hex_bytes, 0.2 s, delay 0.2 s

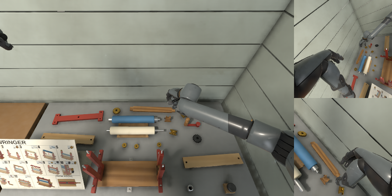R 143 642 492, 0 100 0, -26 0 97, 43, tips 17 17 124, 26 77 125, 6 77 125, -15 78 121. L -350 162 243, 1 100 1, -57 1 -82, 96, tips 17 13 122, 29 -106 123, 6 -107 125, -18 -107 121. Base. Head 0 50. Camera 846, 0 77 64, 100 0 0

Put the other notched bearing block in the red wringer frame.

7FD7FF9BE7F97FF9368BA800800800800800800800800800800800800800800800800800800000800800800800800800800800800800800800800800800800800
